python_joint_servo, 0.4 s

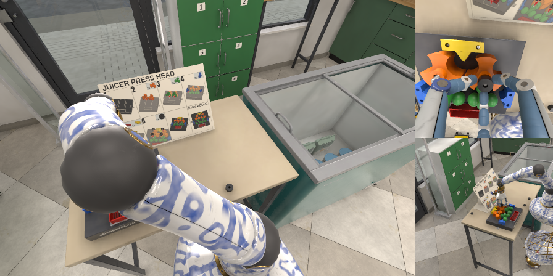R joints -72 34 -52 101 30 60 124, 443 249 116, 0 0 -100, -43 -90 0, 31, tips 0 -22 144, 21 13 145, -20 11 145. Torso joints 523. Base. Head -21 51. Camera 11 125 692, 59 -22 -78, -35 -94 0
arm.servo_j([-1.249, 0.587, -0.906, 1.767, 0.527, 1.048, 2.167])
arm.gripper.move(0.031)
arm.move_thumb(0.000, -0.022, 0.144)
arm.move_index(0.021, 0.013, 0.145)
arm.move_middle(-0.020, 0.011, 0.145)
torso.move(0.523)
base.move(0.000, 0.000, 0.000)
head.move(-0.359, 0.890)

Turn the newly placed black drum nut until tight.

arm.servo_j([-1.113, 0.515, -0.705, 1.766, 0.388, 1.003, 1.475])
arm.gripper.move(0.032)
arm.move_thumb(0.000, -0.023, 0.144)
arm.move_index(0.021, 0.013, 0.144)
arm.move_middle(-0.022, 0.012, 0.145)
